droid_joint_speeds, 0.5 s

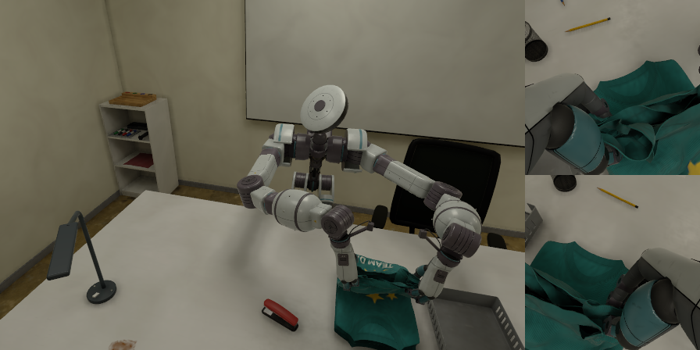R joints 122 11 -73 68 83 -88 67, 843 148 193, -49 32 -81, 85 -3 -52, 2, tips 22 50 152, 30 71 154, 6 73 154. L joints 119 46 -67 68 90 -96 22, 847 345 186, -54 -21 -82, -84 13 52, 6, tips 20 -46 153, 31 -71 154, 6 -73 154. Torso joints 292. Base. Camera 1698 -54 1051, -86 -14 -49, -16 99 1

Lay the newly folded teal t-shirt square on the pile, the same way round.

[-0.04, -0.06, 0.00, -0.17, 0.00, 0.02, -0.10, 1.00, 0.000, 0.000, 0.000, 0.000, 0.000, 0.000, 0.000, 0.000, 0.000, -0.02, -0.10, -0.02, -0.18, -0.03, 0.00, -0.08, 1.00, 0.000, 0.000, 0.000, 0.000, 0.000, 0.000, 0.000, 0.000, 0.000, 0.000, 0.000, 0.000, 0.000]
